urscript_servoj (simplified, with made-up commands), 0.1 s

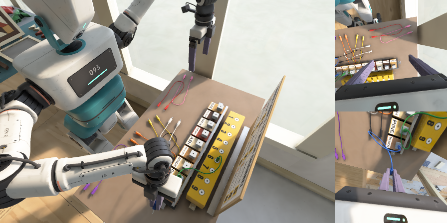R joints 108 27 -111 79 96 -91 130, 548 -223 160, 5 -26 -96, 99 15 1, 12. L joints -22 127 36 102 124 -90 30, 406 345 293, 0 0 -100, 0 100 0, 128. Torso joints 341. Base. Camera 655 -271 788, -35 49 -80, 84 53 -4
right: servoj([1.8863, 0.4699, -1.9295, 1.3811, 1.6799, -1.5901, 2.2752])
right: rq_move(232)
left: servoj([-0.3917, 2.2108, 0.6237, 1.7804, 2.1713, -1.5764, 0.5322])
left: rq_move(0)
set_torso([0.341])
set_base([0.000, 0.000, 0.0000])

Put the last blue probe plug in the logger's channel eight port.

right: servoj([1.8558, 0.4773, -1.8231, 1.2409, 1.8058, -1.5696, 2.2856])
right: rq_move(254)
